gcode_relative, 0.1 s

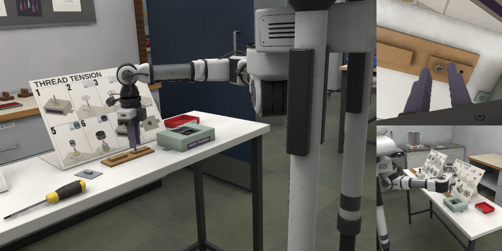R 749 -11 893, 0 0 -100, 38 -93 0, 22. Camera -114 725 1259, 63 -73 -28, -77 -63 -7

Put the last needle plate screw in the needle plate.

G91 G1 X0.0 Y0.1 Z-3.1
